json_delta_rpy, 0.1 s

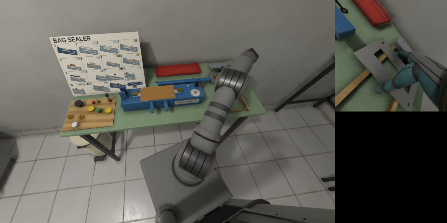R 416 -455 794, -15 4 -99, 96 -22 -16, 81, tips 15 7 107, 22 118 85, 4 111 91. Base. Head -25 57. Camera 3 128 1374, 49 -23 -84, -42 -91 0

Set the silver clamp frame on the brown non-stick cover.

{"arm": {"grip": 0.93, "thumb": {"thumb_x": 1.1, "thumb_y": 2.5, "thumb_z": 0.3}}}
